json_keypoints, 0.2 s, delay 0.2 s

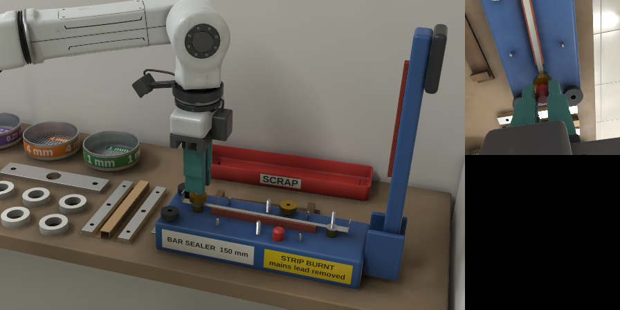R 773 -291 101, 0 0 -100, -98 18 0, 15. Camera -92 -416 618, 88 8 -48, 10 -99 3
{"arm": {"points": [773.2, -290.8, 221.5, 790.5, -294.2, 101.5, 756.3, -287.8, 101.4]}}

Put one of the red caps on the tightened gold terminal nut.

{"arm": {"points": [772.5, -290.8, 216.6, 782.4, -292.9, 96.6, 762.8, -289.2, 96.5]}}
